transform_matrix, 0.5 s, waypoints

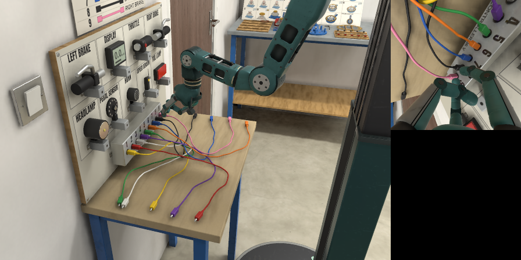R 541 -103 924, 64 -1 -76, 76 0 64, 27, tips 0 30 107, 15 9 153, -15 9 152. Base. Camera 116 970 1511, 25 -83 -50, -96 -29 0
matrix: 0.001 0.764 0.645 0.541 1.000 0.003 -0.005 -0.103 -0.006 0.645 -0.764 0.924; gripper: 0.027; thumb: 0.000 0.030 0.107; index: 0.015 0.009 0.153; middle: -0.015 0.009 0.152
base: 0.000 0.000 0.000

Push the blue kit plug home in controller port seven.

matrix: 0.000 0.765 0.644 0.562 1.000 -0.003 0.003 -0.070 0.005 0.644 -0.765 0.908; gripper: 0.026; thumb: 0.000 0.030 0.106; index: 0.016 0.009 0.153
